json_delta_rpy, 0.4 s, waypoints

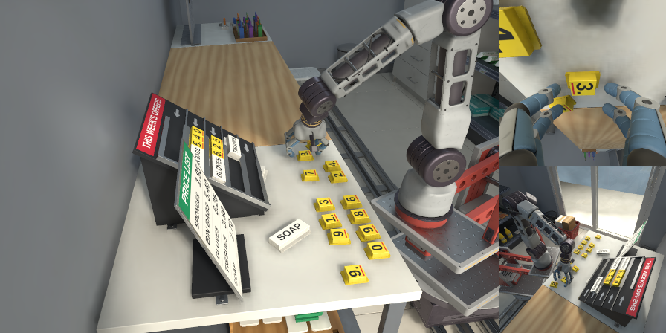R 610 -251 28, -19 -44 -88, 91 -41 0, 65, tips 19 -40 146, 18 41 147, -18 40 147, -18 -40 147. Base. Camera 1222 575 629, -38 -75 -55, -88 47 -4

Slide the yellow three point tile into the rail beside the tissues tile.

{"arm": {"position": {"x": 0.0, "y": 0.1, "z": 21.8}, "grip": 0.52, "thumb": {"thumb_x": 0.0, "thumb_y": -0.8, "thumb_z": 0.7}, "index": {"index_x": 0.0, "index_y": 0.2, "index_z": 0.0}, "middle": {"middle_x": 0.0, "middle_y": 0.0, "middle_z": 0.1}, "ring": {"ring_x": 0.0, "ring_y": 0.0, "ring_z": 0.1}}, "base": {"forward": -0.1, "left": -0.1, "turn_left": 0.0}}
